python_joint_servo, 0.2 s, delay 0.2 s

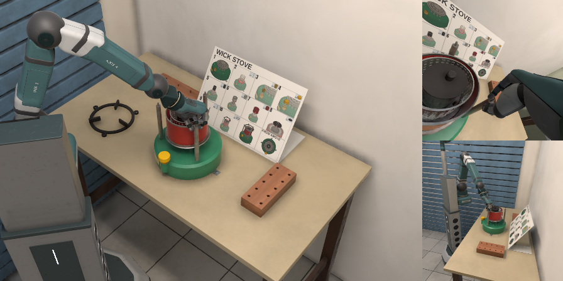R joints 88 13 124 4 0, 89 -503 237, 0 -4 -100, 3 -100 4, 6, tips 16 32 125, 16 61 126, 7 44 69. Torso joints 667. Base. Camera -1178 -327 1427, 70 -13 -70, -18 -98 0
arm.servo_j([1.543, 0.225, 2.159, 0.077, -0.001])
arm.gripper.move(0.006)
arm.move_thumb(0.016, 0.032, 0.125)
arm.move_index(0.016, 0.061, 0.126)
arm.move_middle(0.007, 0.044, 0.069)
torso.move(0.667)
base.move(0.000, 0.000, 0.000)

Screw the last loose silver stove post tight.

arm.gripper.move(0.004)
arm.move_thumb(0.003, 0.035, 0.124)
arm.move_index(0.027, 0.059, 0.125)
